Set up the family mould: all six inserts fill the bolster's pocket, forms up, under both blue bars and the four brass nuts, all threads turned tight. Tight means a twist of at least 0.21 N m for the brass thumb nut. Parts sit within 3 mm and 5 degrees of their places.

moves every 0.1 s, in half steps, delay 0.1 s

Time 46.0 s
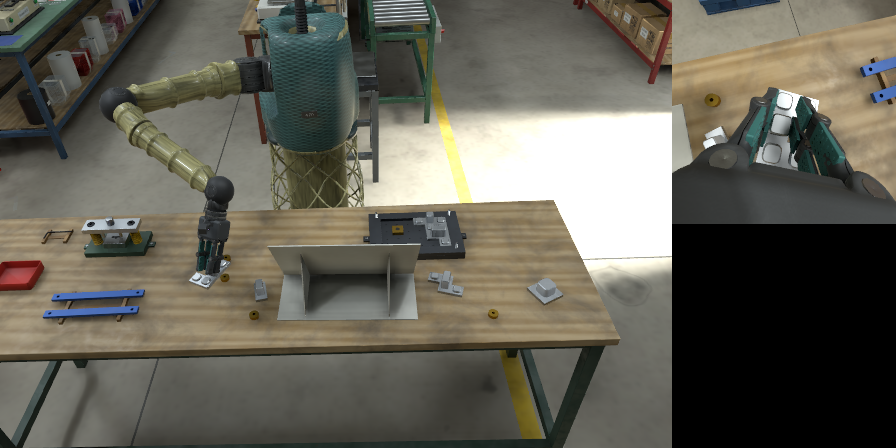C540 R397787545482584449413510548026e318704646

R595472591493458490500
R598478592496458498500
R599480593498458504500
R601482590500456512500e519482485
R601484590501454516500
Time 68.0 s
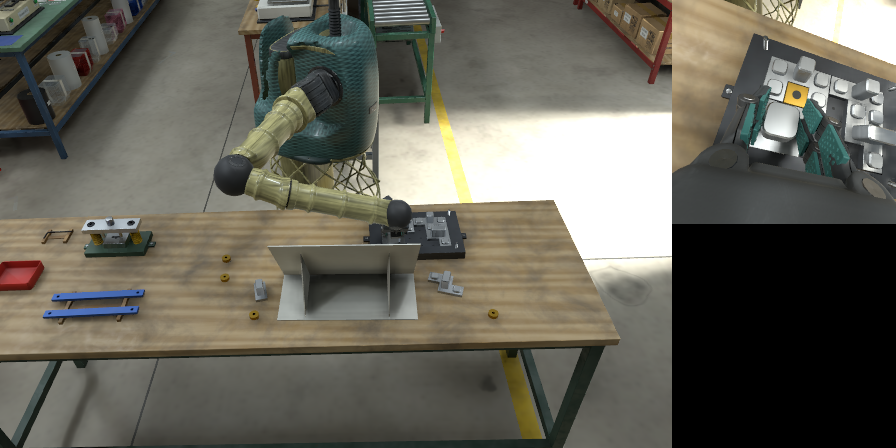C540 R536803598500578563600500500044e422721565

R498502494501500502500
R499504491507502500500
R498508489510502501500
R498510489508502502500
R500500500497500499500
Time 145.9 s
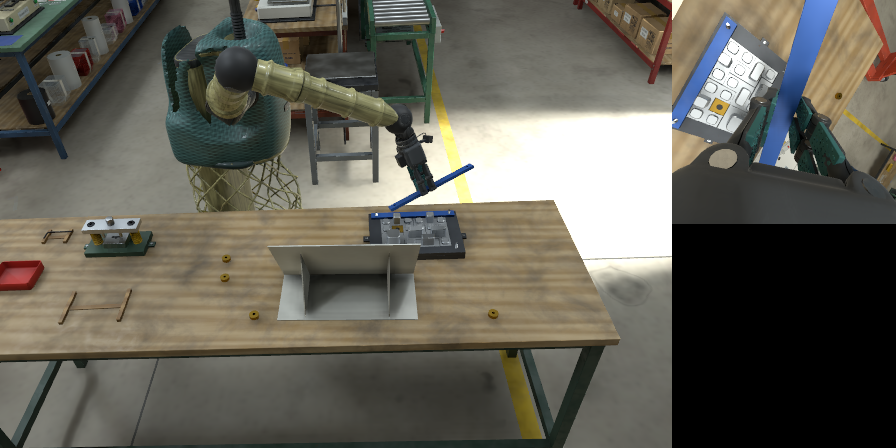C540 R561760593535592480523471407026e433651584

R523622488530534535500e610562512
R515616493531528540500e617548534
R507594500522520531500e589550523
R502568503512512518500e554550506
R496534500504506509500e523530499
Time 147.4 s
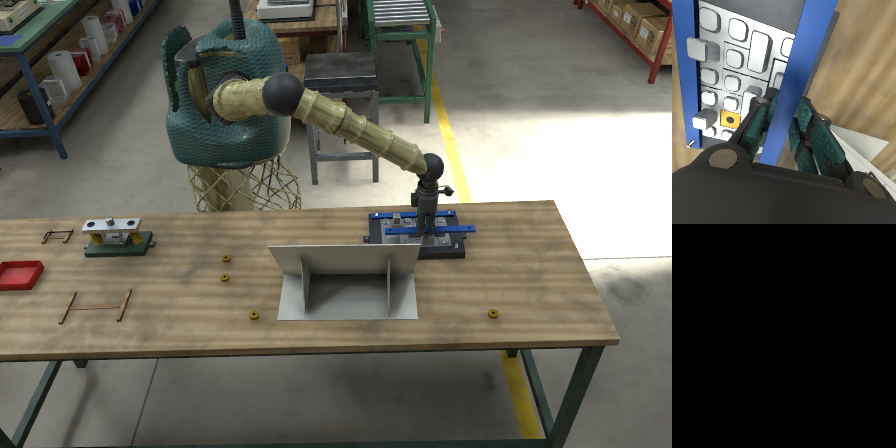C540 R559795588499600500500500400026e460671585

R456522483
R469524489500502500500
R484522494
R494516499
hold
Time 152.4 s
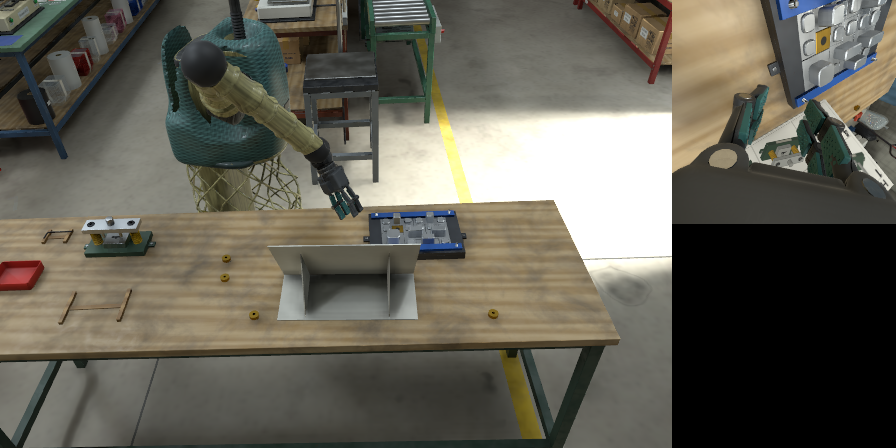C540 R500789605542585468570447453050e412646582

hold
hold
R499498503
R501500502
hold
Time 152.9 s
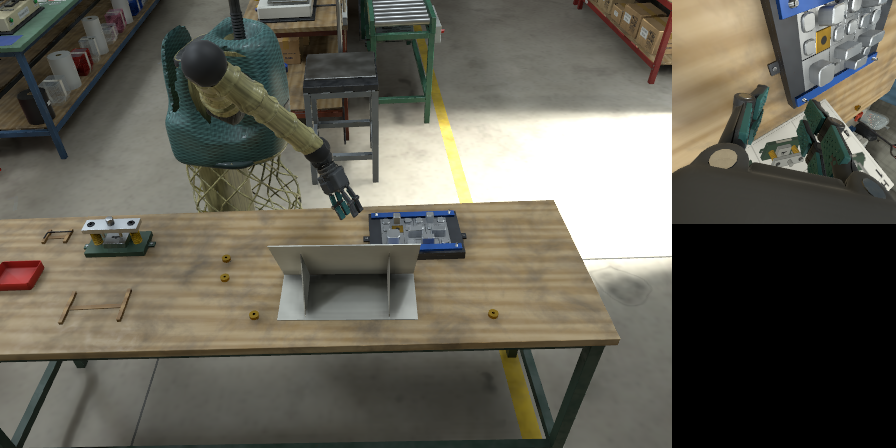C540 R500789605542585468570447452050e412646583

hold
hold
B500500498
B500500489
B500500475
R497498499 B500500461
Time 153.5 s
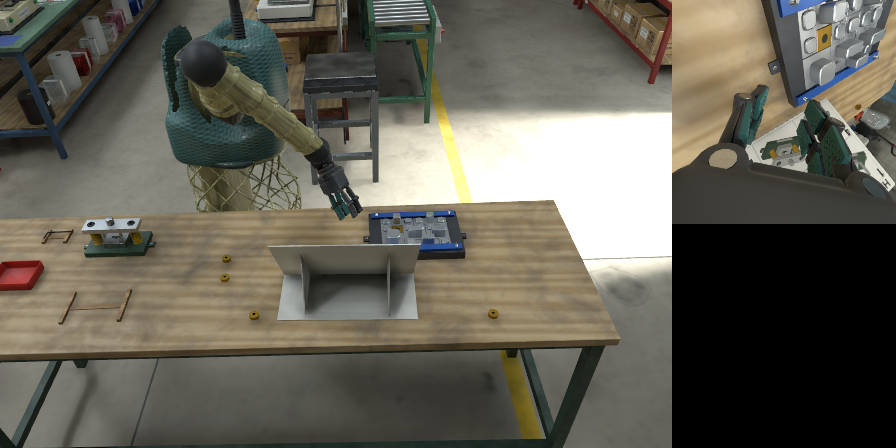C540 R499789604542585468570447452050e411646582

R494498499 B500500448
B500500438
B500500431
R498498501500502500500 B500500427
B500500427
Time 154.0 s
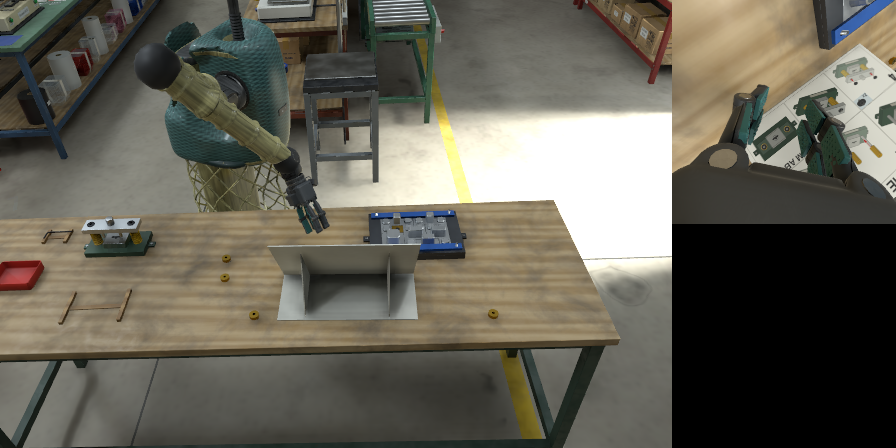C540 R469789586534585460559447439050e378646582

B500500430
B500500435
B500500444
R503500501 B500500456
B500500470
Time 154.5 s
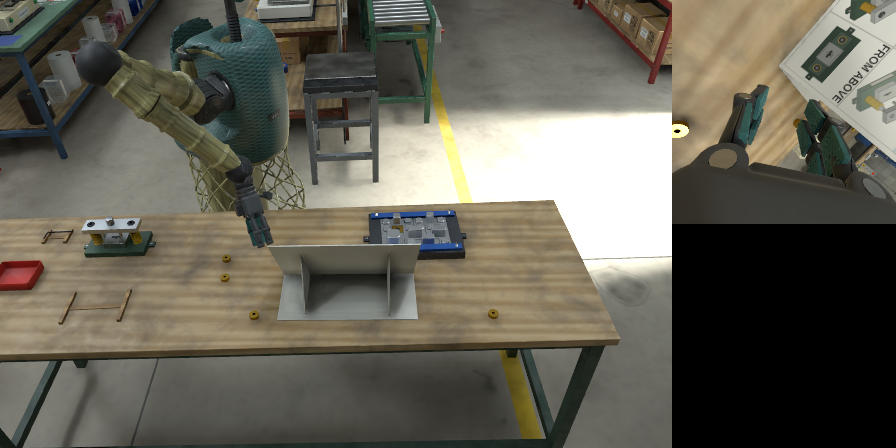C540 R424789571523585452540447425050e334646593

R506500501 B500500485
R507500503
hold
R501500502500498500500
hold
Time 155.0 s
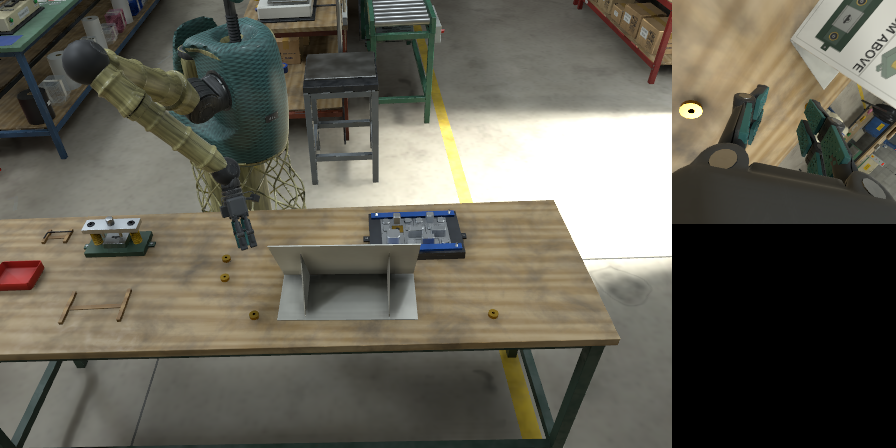C540 R418789570520585451537447423050e331646594

R500498500500500500500
hold
hold
hold
R498500501
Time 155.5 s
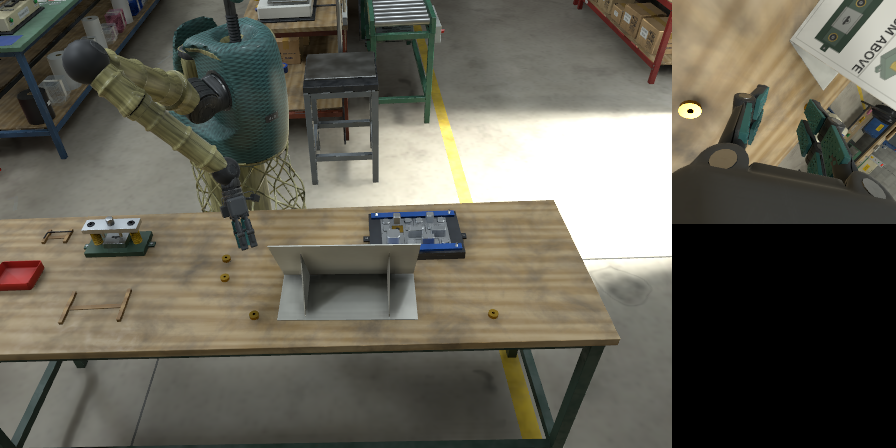C540 R419789570521585452537447424050e331646594

R500500500
R502494489502492506500
R503488475501482513500
R499484472501470521500e564434540
R494482480502458525500e575428549
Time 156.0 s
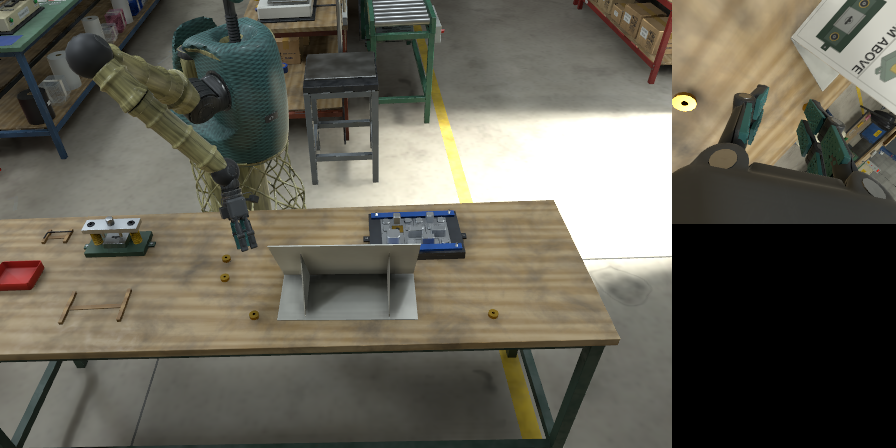C540 R419788567520586454545450426050e336641597

R489482483501452528500e602422558
R492486477499446532500e632428560
R499492465497440533500e654442558
R507500448498442530500e676464551
R515504431503446527500e688490540
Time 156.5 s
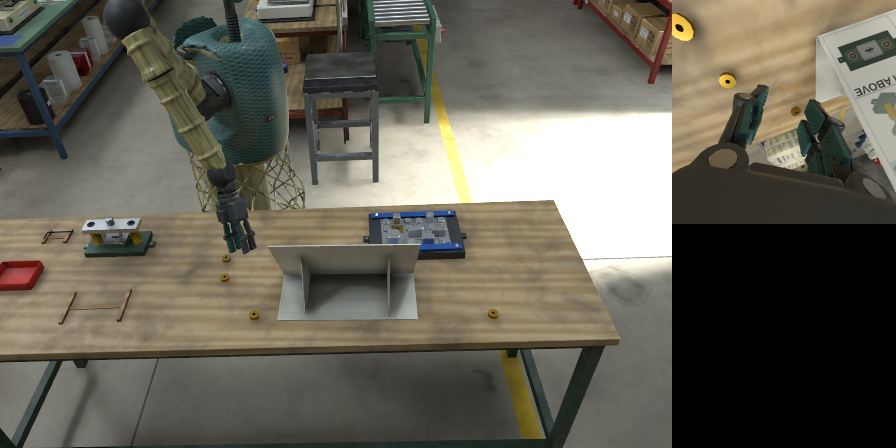C540 R417784561516591462584468457050e365623611

R520510420507450526500e689516527
R526516407511452524500e686546511
R527524399514456522500e664572489
R531532394518460517500e630590468
R529540398521462517500e593600449
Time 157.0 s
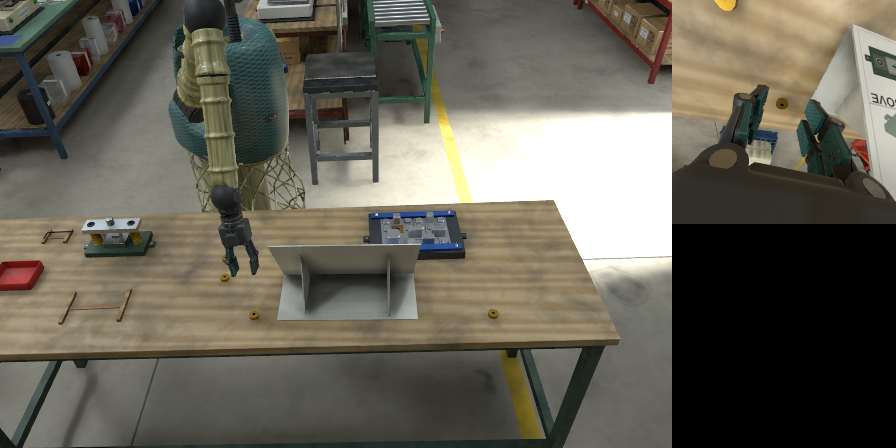C540 R422788538509597476600490500050e414630615

R526552407523464516500e563606435
R522558424522466512500e536602431
R513558451517472508500
R505548478510480505500
R501524494
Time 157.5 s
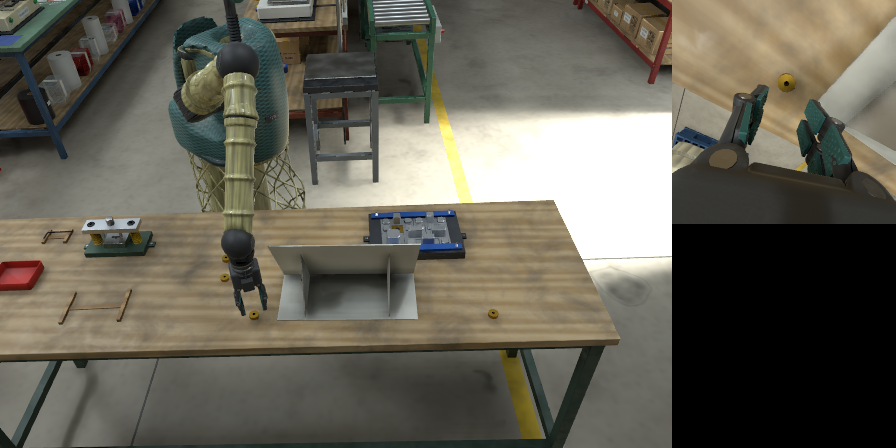C540 R429803515500600500594500533050e430659598

R501504502
hold
hold
hold
hold
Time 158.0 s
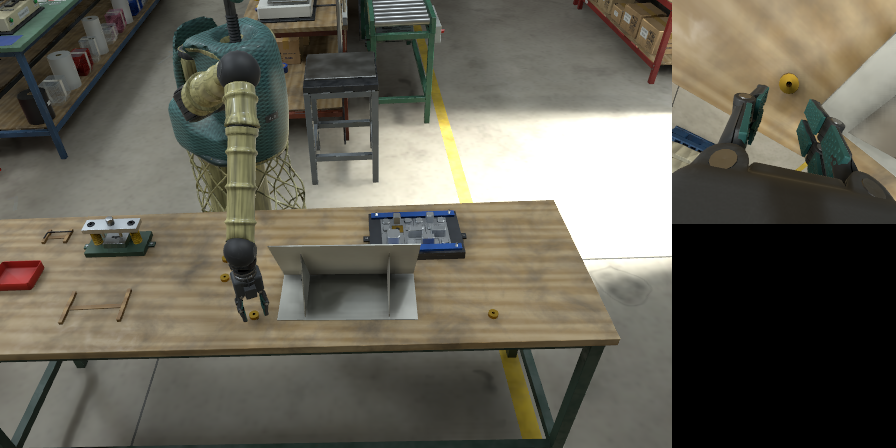C540 R429805515500600500594500535050e430660597

R498500501
R497500499
hold
hold
hold
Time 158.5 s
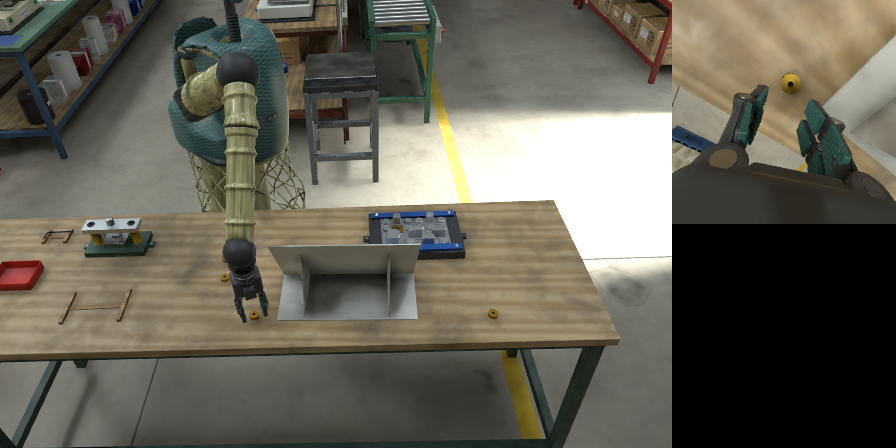C540 R429805515500600500594500535050e430660597

R500500504500496500500
R497506514500482500500
R494512523500466500500
R492522529500448500500
R493528526500438500500
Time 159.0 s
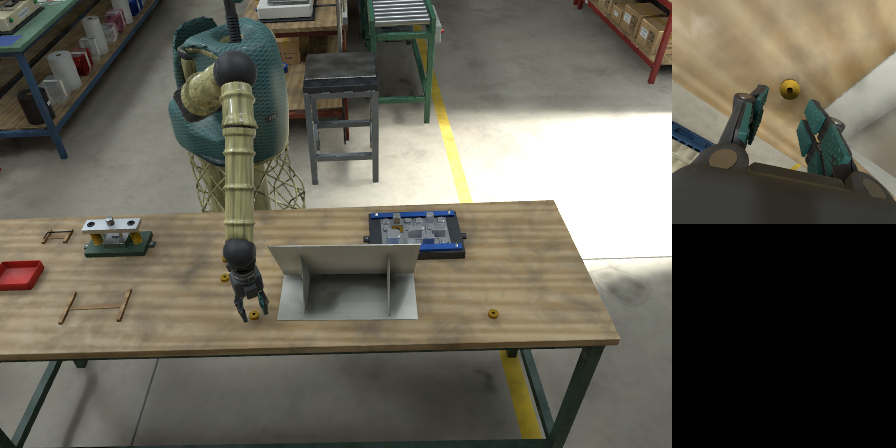C540 R428807518500600500586500551050e425658595

R494532520500448500500
R498534511499464498500
R500530504500482500500
R498524501500496500460
R501512502500500500460
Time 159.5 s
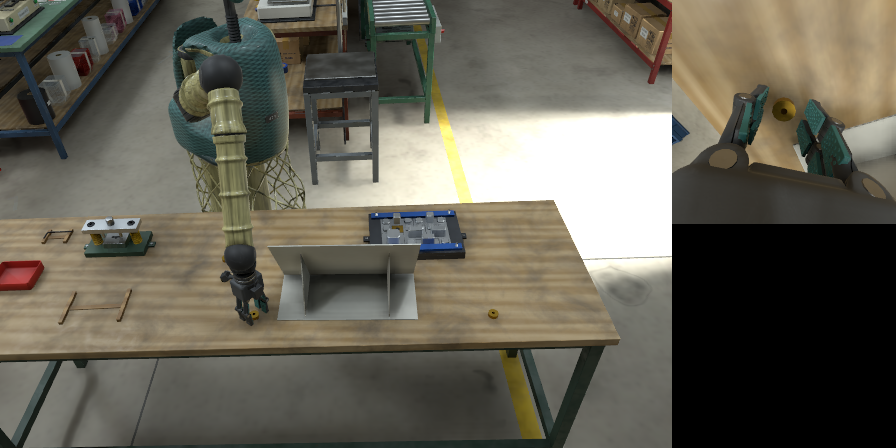C540 R427816521500600500563500578050e420661590

R501502502500500500460
R501498502500500500471
hold
hold
R496480512497496499500
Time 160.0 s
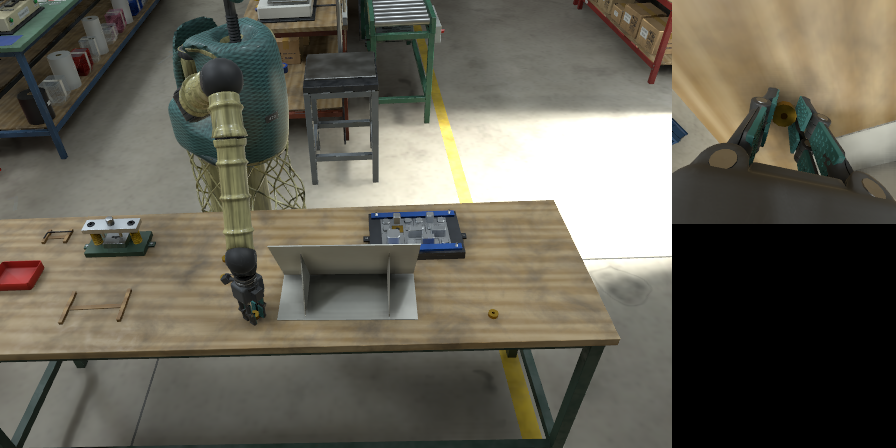C540 R427817521500600500563500578025e420661590

R488464529494492499500e489456524
R478452565485480495500
R471450595474468493500
R474450610462460493500
R482450612455456493500
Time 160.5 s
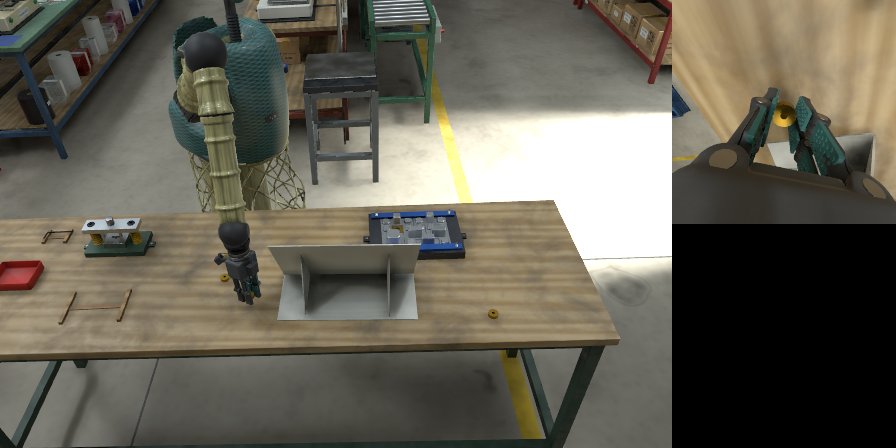C540 R422807536505599485548510587025e410646597

R502450610452450495500
R520450611452446500500
R540452610460444504500
R559456605470442510500e544464564
R578462595481438515500e565468575
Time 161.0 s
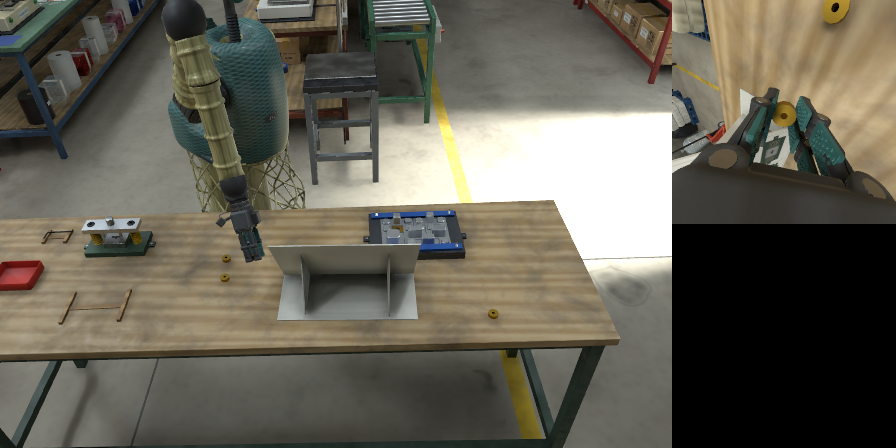C540 R428793569523585453498549587025e401625614

R590468584486436519500e574472581
R603474571489436519500e577480581
R614480562488436518500e575488580
R621486550486436519500e573498572
R623490539483436518500
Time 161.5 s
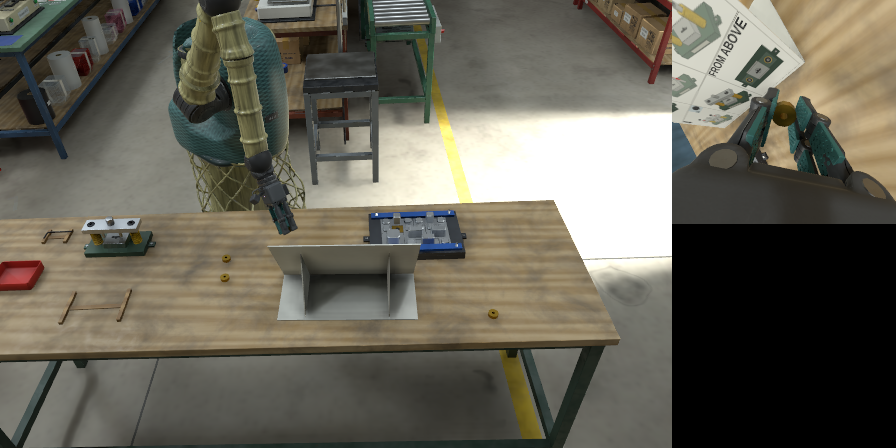C540 R452787587533584458447554566025e419621633

R627496530486436519500
R630502523491440523500
R631508515501440531500
R630514509509442540500
R623518499517446544500
